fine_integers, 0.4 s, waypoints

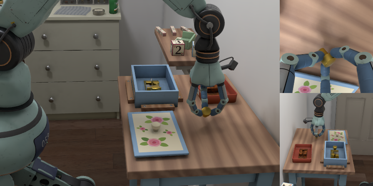R 517 -64 44, 8 -5 -100, 1 -100 5, 17, tips 0 -13 142, 17 7 144, -17 7 144. Base. Camera 346 -911 541, -1 88 -47, 100 3 2
51664,-6443,4422,30902,142,1182,1684,0,-1260,14230,1737,675,14378,-1668,682,14408,0,0,0

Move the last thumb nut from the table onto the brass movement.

51492,-6159,4176,27527,768,753,1289,0,617,13036,-1677,-727,11880,1806,-666,11808,-7,-5,0
